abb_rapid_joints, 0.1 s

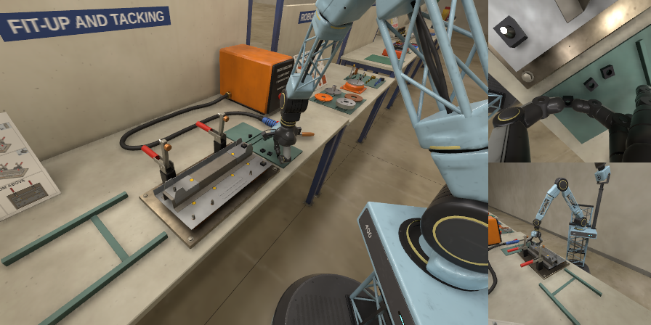R joints 45 36 -16 119 22 20 -7, 363 -509 827, 3 -11 -99, 33 -94 12, 11, tips 0 -21 158, 30 118 163, 0 14 160, -30 114 166. Torso joints 477. Base. Camera 472 284 1433, 4 -77 -64, -99 -10 5
MoveAbsJ [44.8,36.3,-16.3,119.3,22.3,20.3,-7.5], vmax, fine, tool0;
g_MoveTo 11.3;
Set_thumb [0.0,-20.9,158.1];
Set_index [30.3,118.2,162.5];
Set_middle [0.0,13.7,160.2];
Set_ring [-30.3,114.4,165.7];
Set_torso [476.7];
Set_base [0.0,0.0,0.0];

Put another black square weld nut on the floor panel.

MoveAbsJ [41.6,33.5,-19.3,119.4,21.7,24.0,-3.6], vmax, fine, tool0;
g_MoveTo 0.0;
Set_thumb [0.0,-15.7,155.3];
Set_index [30.3,110.1,168.6];
Set_middle [0.0,4.8,155.4];
Set_ring [-30.3,109.9,169.2];
